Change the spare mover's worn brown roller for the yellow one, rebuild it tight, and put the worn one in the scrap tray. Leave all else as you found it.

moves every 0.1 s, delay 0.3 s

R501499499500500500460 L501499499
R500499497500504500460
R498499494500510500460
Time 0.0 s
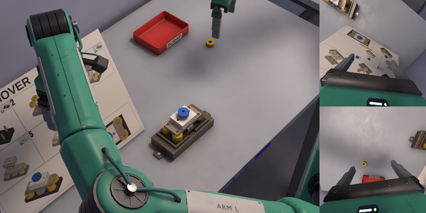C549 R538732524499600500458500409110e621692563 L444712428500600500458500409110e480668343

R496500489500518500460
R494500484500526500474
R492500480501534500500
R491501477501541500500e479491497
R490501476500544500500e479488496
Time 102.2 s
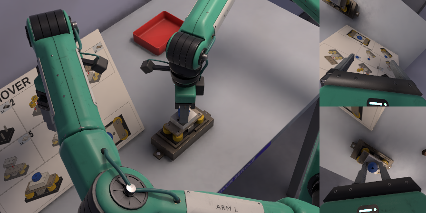C549 R508749457499600500493500600037e558677533 L444712428500600500458500409110e480668343

R501499500500446500500
R501499500500446500500
R501500500500446501500e499509502
R501499500500446501500
R501499500501446500500
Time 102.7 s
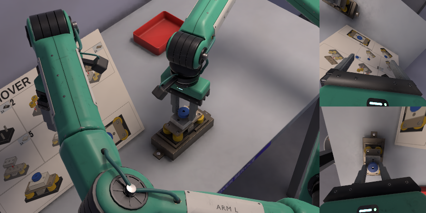C549 R508749457499600500410499544037e557683535 L444712428500600500458500409110e480668343

R501500500501445500500
R501500500500445500500e499509502
R501499500500446500500
R501498500500446501500
R501499500500446501500
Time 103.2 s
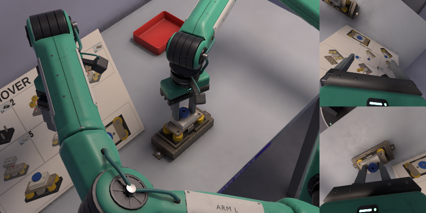C549 R508749457499600500417499444037e556688536 L444712428500600500458500409110e480668343

R501500500501446500500e499506501
R502500500501445500500
R501499499500449500500
R501499499500469501500
R501499500500490501500
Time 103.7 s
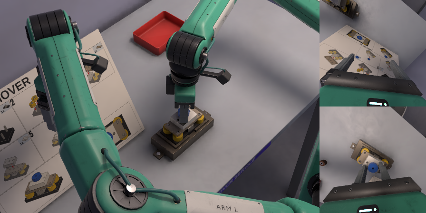C549 R508749457499600500506500400037e556692536 L444712428500600500458500409110e480668343

hold
R501499500500500500500
R501500500500500500463
hold
hold
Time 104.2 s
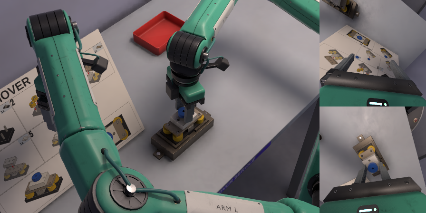C549 R509749457499600500543500410037e556695537 L444712428500600500458500409110e480668343

hold
R501499500500504500500
R501499500500523500500e500495499
R501499500500544500500
R501499500500553499500
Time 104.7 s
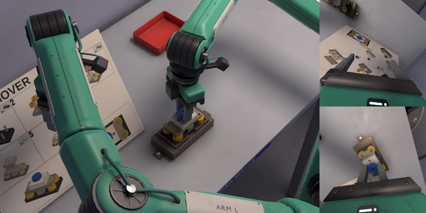C549 R508749457499600499542500409028e556695537 L444712428500600500458500409110e480668343

R501499500500554499500
R501499500499554500500e502492500
R501499500499555500500
R501499500500555500500
R501499500500554500500
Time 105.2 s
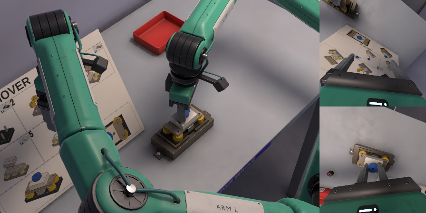C549 R508749457499600500459500409028e556692536 L444712428500600500458500409110e480668343

R502499500499554500500e501492498
R502499500499554500500
R502499500500554500500
R502499500500555500500e501491498
R502499500500555500500
